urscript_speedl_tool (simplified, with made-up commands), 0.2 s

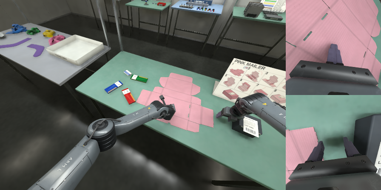R 556 680 332, 10 98 19, 93 -2 -37, 62. L 187 690 424, 24 74 63, 94 -34 4, 0. Base. Head 8 52. Camera 711, 0 79 61, 100 0 0

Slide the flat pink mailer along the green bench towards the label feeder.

right: speedl(in_tool([-0.008, 0.000, 0.019, -0.05, -0.03, -0.02]), a=5)
right: rq_move(87)
left: speedl(in_tool([-0.013, -0.006, 0.017, 0.00, 0.00, 0.00]), a=5)
left: rq_move(255)
set_base([0.000, 0.000, 0.00])
set_head([0.00, 0.00])
